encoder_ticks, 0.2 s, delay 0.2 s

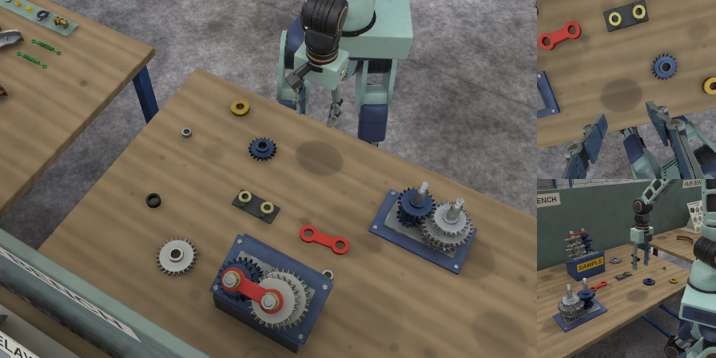R joints -45 6 -61 133 9 45 3, 343 -72 183, 0 2 -100, -44 -90 -1, 66. Torso joints 379. Base. Camera 1111 -132 1131, -52 -3 -85, -6 100 0
1534,2121,1350,3561,2155,2555,2085,66,379,0,0,2048

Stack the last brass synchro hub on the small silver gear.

1701,2169,1333,3640,2235,2461,1837,66,380,0,0,2048
